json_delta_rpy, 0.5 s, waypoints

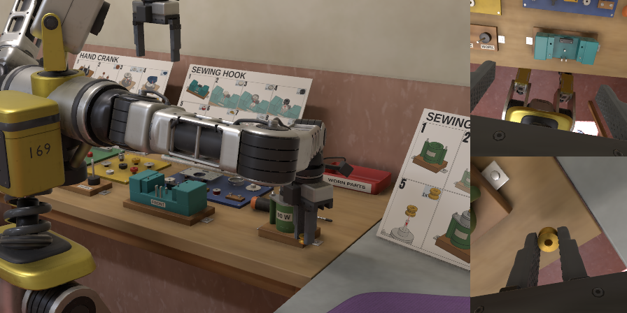R 310 -408 54, 0 0 -100, -29 -96 0, 21. L 346 52 367, 0 0 -100, 0 -100 0, 110. Base. Camera -675 -1096 608, 71 63 -31, 66 -75 0

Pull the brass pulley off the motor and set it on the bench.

{"right": {"position": {"x": -4.6, "y": -5.7, "z": -38.8}, "rotation": {"roll": -0.3, "pitch": -0.4, "yaw": -5.5}, "grip": 0.31}, "left": {"position": {"x": 0.0, "y": 0.1, "z": -0.1}}, "base": {"forward": -0.1, "left": 0.0, "turn_left": 0.0}}
